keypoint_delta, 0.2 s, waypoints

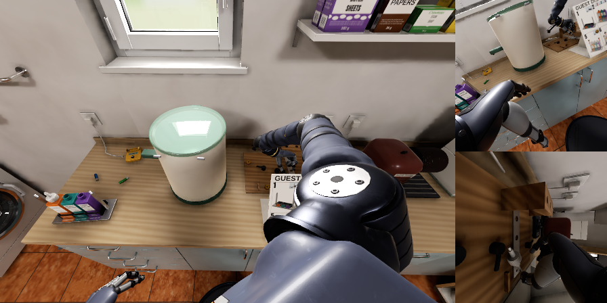R 310 708 526, 38 73 -57, 83 0 55, 28, tips 15 17 124, 15 76 125, 7 43 74, -10 40 66, -21 39 59. L -262 630 18, 33 94 7, -7 10 -99, 96, tips 15 12 123, 21 -106 124, 4 -106 125, -13 -107 122, -28 -104 102. Base. Head -44 47. Camera 777, 0 73 68, 100 0 0

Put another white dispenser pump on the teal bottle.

R500512501496500498504500503t500500500i501500499m500500500r500500500l500500500 B500500500
